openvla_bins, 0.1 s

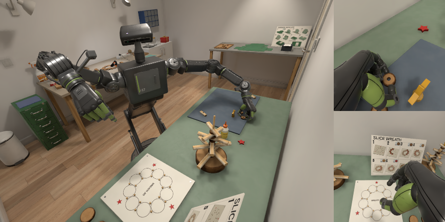R -189 16 543, 46 62 64, 47 44 -77, 18, tips 15 23 124, 15 70 125, 6 43 75, -10 40 66, -21 39 60. L 506 54 1049, -32 89 33, -45 -45 77, 15, tips 18 -25 106, 17 -66 108, 6 -43 71, -10 -41 63, -21 -40 57. Base. Camera 671, -9 -83 -55

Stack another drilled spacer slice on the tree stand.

128 128 128 128 128 128 47 128 128 128 128 128 128 128 128 128 128 128 128 128 128 128 128 122 123 128 128 128 36 128 128 128 128 128 128 128 128 128 128 128 128 128 128 128 128 128 128
